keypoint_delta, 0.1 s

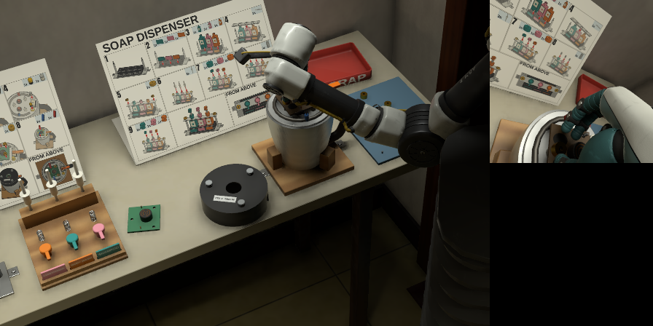R 2 1128 1369, 0 100 0, -8 0 100, 24, tips 15 27 124, 24 67 125, 6 66 125, -10 40 66, -21 39 59. Base. Camera 2150, -5 70 71, 100 7 0

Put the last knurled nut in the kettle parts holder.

R501504499500500496499500505t500500500m500500500r500500500l500501500 B500500500
